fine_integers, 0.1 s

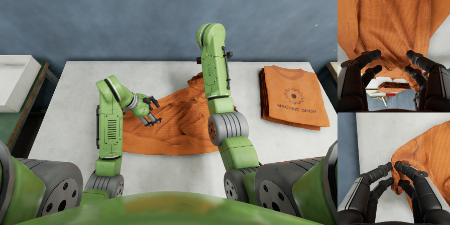R 616 -195 129, 24 -22 -95, -97 -8 -23, 0, tips 18 -8 148, 18 7 148, -18 8 148, -18 -6 148. L 402 61 101, 12 -46 -88, 98 18 5, 50, tips 19 33 147, 18 -33 146, -18 -33 147, -18 33 147. Base. Head 0 63. Camera 96 0 718, 45 0 -89, 0 -100 0
61585,-19488,12928,-22418,21298,-5134,0,1841,-768,14788,1842,702,14838,-1842,803,14757,-1842,-643,14798,40209,6147,10112,17490,20711,-3876,4952,1865,3264,14671,1842,-3288,14649,-1842,-3294,14693,-1842,3297,14689,0,0,0,-7,11007

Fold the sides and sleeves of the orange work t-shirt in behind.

59183,-19782,14047,-22663,20959,-5298,0,1829,2855,12333,1842,-4169,10865,-1842,-3811,11038,-1842,4004,10962,40199,6161,10121,17486,20712,-3863,4966,1865,3276,14669,1842,-3256,14651,-1842,-3330,14698,-1842,3324,14689,2,4,-1,-7,10999
